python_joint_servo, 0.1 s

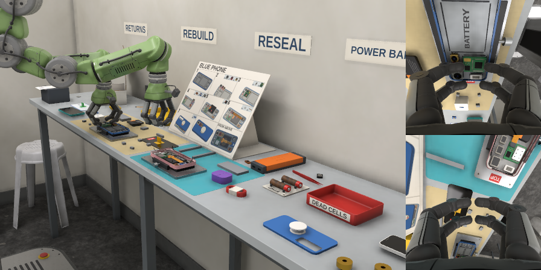R joints 28 -18 73 54 127 139 -100, 439 -390 88, 0 0 -100, -95 -31 0, 4, tips 18 -10 131, 18 10 131, -18 10 131, -18 -10 130. L joints -42 -19 74 41 38 -126 85, 388 -42 27, 0 14 -99, -100 1 0, 31, tips 18 25 131, 18 -22 131, -18 -19 130, -18 19 130. Torso joints 740. Base. Camera -288 -1662 485, 56 78 -28, 81 -58 0
right.servo_j([0.493, -0.323, 1.270, 0.948, 2.213, 2.429, -1.743])
right.gripper.move(0.004)
right.move_thumb(0.018, -0.010, 0.131)
right.move_index(0.018, 0.010, 0.131)
right.move_middle(-0.018, 0.010, 0.131)
right.move_ring(-0.018, -0.010, 0.130)
left.servo_j([-0.733, -0.334, 1.296, 0.713, 0.667, -2.204, 1.485])
left.gripper.move(0.031)
left.move_thumb(0.018, 0.025, 0.131)
left.move_index(0.018, -0.022, 0.131)
left.move_middle(-0.018, -0.019, 0.130)
left.move_ring(-0.018, 0.019, 0.130)
torso.move(0.740)
base.move(0.000, 0.000, 0.000)

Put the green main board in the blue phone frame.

right.servo_j([0.493, -0.322, 1.269, 0.948, 2.214, 2.429, -1.742])
right.gripper.move(0.005)
right.move_thumb(0.018, -0.011, 0.131)
right.move_middle(-0.018, 0.010, 0.130)
left.servo_j([-0.734, -0.333, 1.292, 0.713, 0.666, -2.199, 1.482])
left.gripper.move(0.016)
left.move_thumb(0.018, 0.022, 0.130)
left.move_index(0.018, -0.020, 0.130)
